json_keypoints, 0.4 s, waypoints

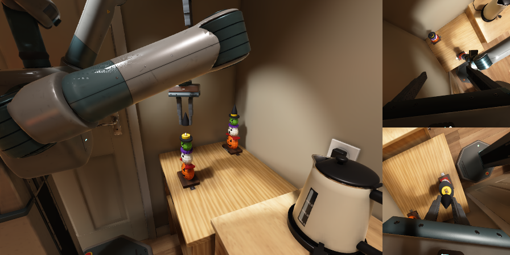R 512 23 308, 0 0 -100, -82 57 0, 34. L 612 181 713, 6 -3 -100, -48 -88 0, 128. Base. Camera 253 -659 577, 36 85 -38, 92 -40 -3
{"right": {"points": [511.9, 22.8, 427.6, 533.8, 7.8, 307.5, 489.6, 38.1, 307.6]}, "left": {"points": [604.8, 184.6, 832.8, 576.8, 115.6, 713.1, 647.7, 245.5, 713.1]}, "base": [0.0, 0.0, 0.000]}

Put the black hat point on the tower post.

{"right": {"points": [510.7, 18.4, 422.4, 530.1, 5.3, 302.3, 490.8, 32.3, 302.4]}, "left": {"points": [605.0, 184.6, 832.8, 576.8, 115.6, 713.1, 647.7, 245.5, 713.0]}, "base": [-0.1, 0.0, 0.000]}
